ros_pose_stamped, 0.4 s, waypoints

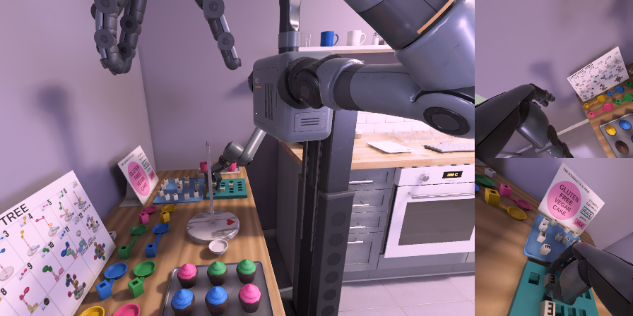R 272 -337 41, 1 -1 -100, 87 -50 1, 6, tips 16 31 123, 25 61 125, 6 45 63, -14 42 56. L 391 463 571, 0 0 -100, -100 0 0, 96, tips 17 13 122, 29 -106 123, 6 -107 125, -18 -107 121. Base. Camera 395 752 549, -21 -93 -31, -97 23 -3
right_pose: {position: {x: 0.2717, y: -0.3374, z: 0.0405}, orientation: {x: 0.865, y: 0.502, z: 0.001, w: 0.004}}
right_gripper: {position: 0.0055}
right_thumb: {thumb_x: 0.0164, thumb_y: 0.0307, thumb_z: 0.1231}
right_index: {index_x: 0.0248, index_y: 0.0608, index_z: 0.1246}
right_middle: {middle_x: 0.0056, middle_y: 0.0445, middle_z: 0.0631}
right_ring: {ring_x: -0.0135, ring_y: 0.0425, ring_z: 0.0564}
left_pose: {position: {x: 0.3910, y: 0.4635, z: 0.5710}, orientation: {x: 0.707, y: -0.707, z: 0.000, w: 0.000}}
left_gripper: {position: 0.0960}
left_thumb: {thumb_x: 0.0169, thumb_y: 0.0127, thumb_z: 0.1219}
left_index: {index_x: 0.0291, index_y: -0.1060, index_z: 0.1235}
left_middle: {middle_x: 0.0056, middle_y: -0.1069, middle_z: 0.1246}
left_ring: {ring_x: -0.0180, ring_y: -0.1070, ring_z: 0.1210}
base: {forward: 0.0000, left: 0.0000, turn_left: 0.000}

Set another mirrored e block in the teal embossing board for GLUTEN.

right_pose: {position: {x: 0.2717, y: -0.3373, z: 0.0389}, orientation: {x: 0.865, y: 0.502, z: 0.001, w: 0.004}}
right_gripper: {position: 0.0089}
right_thumb: {thumb_x: 0.0162, thumb_y: 0.0278, thumb_z: 0.1233}
right_index: {index_x: 0.0248, index_y: 0.0638, index_z: 0.1249}
right_middle: {middle_x: 0.0056, middle_y: 0.0446, middle_z: 0.0630}
right_ring: {ring_x: -0.0134, ring_y: 0.0425, ring_z: 0.0563}
left_pose: {position: {x: 0.3911, y: 0.4637, z: 0.5709}, orientation: {x: 0.707, y: -0.707, z: 0.000, w: 0.000}}
